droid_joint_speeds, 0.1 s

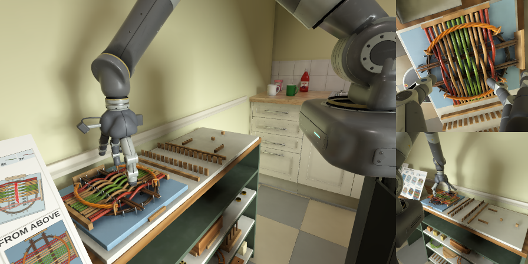R joints 8 42 12 98 -23 44 40, 645 18 108, 5 2 -100, 74 -67 2, 116, tips 0 -71 176, 30 124 157, 0 68 178, -30 122 159. Torso joints 839. Base. Camera 309 518 390, 20 -93 -31, -98 -20 -4

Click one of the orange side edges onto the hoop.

[0.11, 0.06, 0.04, -0.14, -0.16, 0.25, -0.48, 0.23, 0.000, 0.000, 0.000, 0.000, 0.000, 0.000, 0.000, 0.000, 0.000, 0.000, 0.000, 0.000, 0.000, 0.000, 0.000, 0.00]
